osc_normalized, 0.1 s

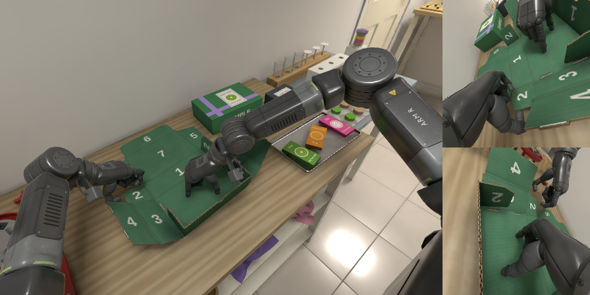R 525 -8 17, 1 1 -100, 54 84 1, 50, tips 16 0 126, 15 88 128, 6 44 70, -10 40 62, -21 39 56. L 640 160 43, 1 2 -100, -25 97 2, 29, tips 16 -17 107, 16 -77 108, 6 -44 74, -10 -40 66, -22 -39 60. Base. Camera 167 179 585, 57 -43 -70, -63 -77 -4

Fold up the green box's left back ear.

[-0.001, 0.000, -0.012, 0.000, -0.003, 0.000, 0.26, 0.000, 0.000, 0.000, 0.000, 0.000, 0.000, 0.000, 0.000, -0.012, 0.000, -0.001, -0.008, -0.004, 0.000, -0.008, -0.001, 0.009, -0.030, -0.046, -0.009, 0.001, 0.40, 0.000, 0.000, 0.000, 0.000, 0.000, 0.000, 0.000, 0.000, 0.000, 0.000, 0.000, 0.000, 0.000, 0.000, 0.000, 0.000, 0.000, 0.000]
